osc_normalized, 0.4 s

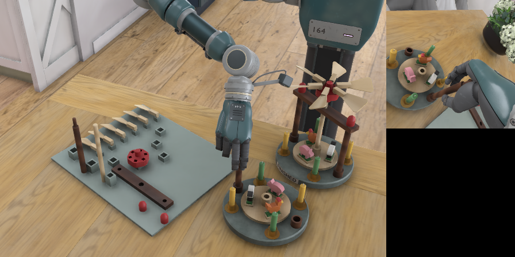R 516 -94 123, 5 1 -100, 96 27 5, 22, tips 15 28 124, 23 65 125, 6 65 125, -10 40 66, -21 39 60. Base. Camera 1322 143 869, -72 -32 -62, -40 92 0

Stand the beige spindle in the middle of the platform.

[-0.013, -0.014, 0.485, 0.000, 0.000, 0.000, 0.46, 0.001, -0.013, 0.000, 0.000, 0.016, -0.004, 0.000, 0.016, -0.001, 0.000, 0.000, 0.000, 0.000, 0.000, 0.000, 0.000, 0.000, 0.000]
